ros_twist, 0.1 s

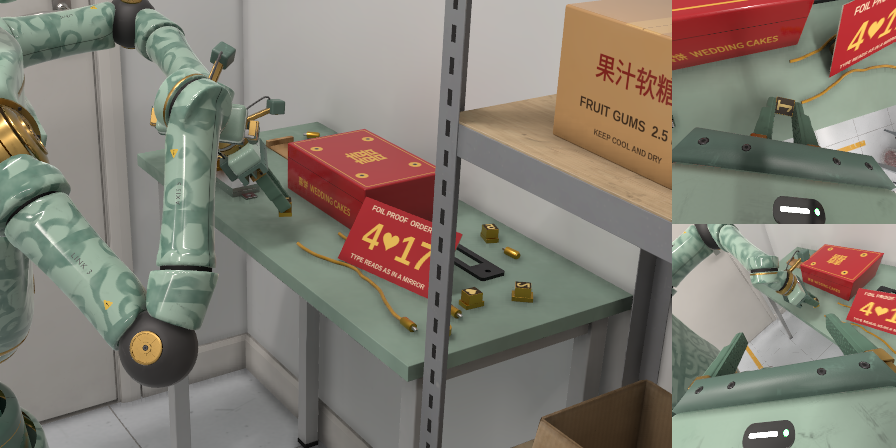R 399 -174 1071, 34 82 -45, 90 -43 -10, 110. L 573 10 870, 54 -17 -82, -31 -95 -1, 23. Base. Camera -23 -1590 1581, 36 84 -40, 92 -39 2

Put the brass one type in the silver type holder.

right_twist: {linear: {x: 0.000, y: 0.000, z: 0.000}, angular: {x: 0.00, y: 0.00, z: 0.00}}
right_gripper: {position: 0.110}
left_twist: {linear: {x: -0.004, y: 0.093, z: 0.021}, angular: {x: 0.02, y: -0.02, z: 0.71}}
left_gripper: {position: 0.013}
cmd_vel: {linear: {x: 0.000, y: 0.000}, angular: {z: 0.00}}
